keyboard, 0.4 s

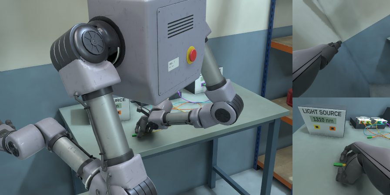R -66 785 1370, -49 86 -9, -2 9 100, 10, tips 15 29 108, 22 64 110, 5 44 74, -11 40 66, -27 37 59. L -449 563 920, -34 85 42, 67 52 -53, 29, tips 56 -104 74, 30 -143 97, 5 -153 102, -20 -145 97, -44 -122 85. Base. Camera 789, -1 40 92, 100 3 0

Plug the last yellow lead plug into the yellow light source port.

R> f6 e1 x1 index 0 -1 0 L> x1
